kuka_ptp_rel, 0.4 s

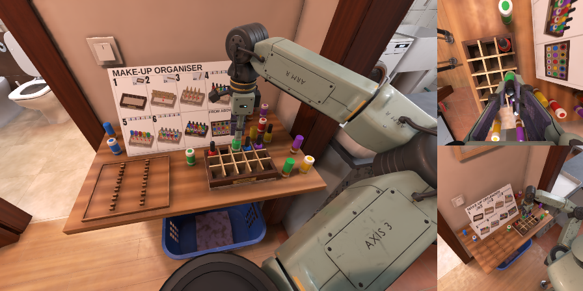R joints 65 108 -70 108 -66 102 -43, 651 -53 131, 0 0 -100, 100 3 0, 14. Torso joints 543. Base. Camera 238 1 476, 72 1 -70, 1 -100 0

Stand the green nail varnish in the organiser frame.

PTP_REL {A1 0.36, A2 -2.14, A3 -2.55, A4 2.54, A5 -2.57, A6 -2.28, A7 0.71}
GRIP(7.9)
